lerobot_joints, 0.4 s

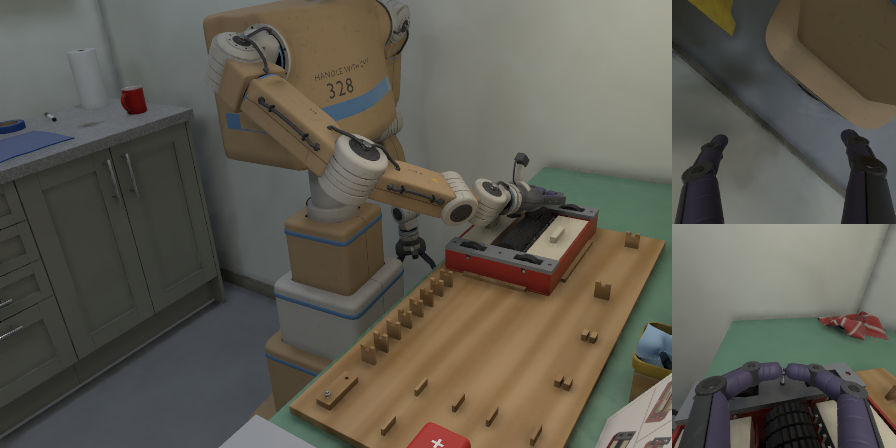R joints 59 10 -96 63 2 16 152, 483 110 913, 27 93 -24, 96 -28 -1, 3, tips 0 -10 130, 0 9 130. L joints -17 12 -16 39 -4 -14 60, 47 333 463, 9 0 -100, -76 -65 -6, 126, tips 0 75 146, 0 -74 147. Torso joints 529. Base. Camera 754 -1030 1409, -53 73 -43, 83 55 -9
{"right_j1.pos": 59.4, "right_j2.pos": 10.3, "right_j3.pos": -96.1, "right_j4.pos": 62.9, "right_j5.pos": 2.4, "right_j6.pos": 16.3, "right_j7.pos": 151.9, "right_grip.pos": 2, "right_thumb_x.pos": 0.0, "right_thumb_y.pos": -10.3, "right_thumb_z.pos": 129.8, "right_index_x.pos": 0.0, "right_index_y.pos": 9.2, "right_index_z.pos": 130.2, "left_j1.pos": -16.8, "left_j2.pos": 11.6, "left_j3.pos": -15.7, "left_j4.pos": 38.9, "left_j5.pos": -4.4, "left_j6.pos": -13.8, "left_j7.pos": 60.4, "left_grip.pos": 100, "left_thumb_x.pos": 0.0, "left_thumb_y.pos": 74.5, "left_thumb_z.pos": 146.0, "left_index_x.pos": 0.0, "left_index_y.pos": -74.0, "left_index_z.pos": 146.6, "t1.pos": 528.6, "forward.pos": 0.0, "left.pos": 0.0, "turn_left.pos": 0.0}

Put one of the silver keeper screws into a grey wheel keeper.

{"right_j1.pos": 58.6, "right_j2.pos": 8.8, "right_j3.pos": -96.1, "right_j4.pos": 60.4, "right_j5.pos": 2.6, "right_j6.pos": 17.2, "right_j7.pos": 151.4, "right_grip.pos": 0, "right_thumb_x.pos": 0.0, "right_thumb_y.pos": -9.0, "right_thumb_z.pos": 129.1, "right_index_x.pos": 0.0, "right_index_y.pos": 6.3, "right_index_z.pos": 128.8, "left_j1.pos": -16.8, "left_j2.pos": 11.6, "left_j3.pos": -15.7, "left_j4.pos": 38.8, "left_j5.pos": -4.4, "left_j6.pos": -13.8, "left_j7.pos": 60.3, "left_grip.pos": 100, "left_thumb_x.pos": 0.0, "left_thumb_y.pos": 74.6, "left_thumb_z.pos": 146.0, "left_index_x.pos": 0.0, "left_index_y.pos": -74.1, "left_index_z.pos": 146.5, "t1.pos": 528.6, "forward.pos": 0.0, "left.pos": 0.0, "turn_left.pos": 0.0}
